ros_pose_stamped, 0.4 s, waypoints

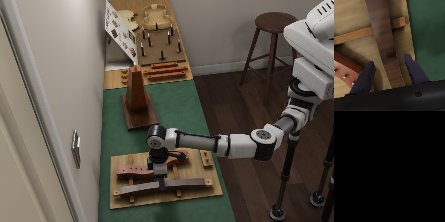R 881 47 65, 0 0 -100, 27 96 0, 56. Camera 1132 997 1166, -23 -75 -62, -94 34 -7
pose: {position: {x: 0.8813, y: 0.0468, z: 0.0646}, orientation: {x: -0.138, y: -0.990, z: -0.001, w: 0.000}}
gripper: {position: 0.0559}

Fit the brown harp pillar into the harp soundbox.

pose: {position: {x: 0.8802, y: 0.0469, z: 0.0333}, orientation: {x: -0.138, y: -0.990, z: 0.000, w: 0.000}}
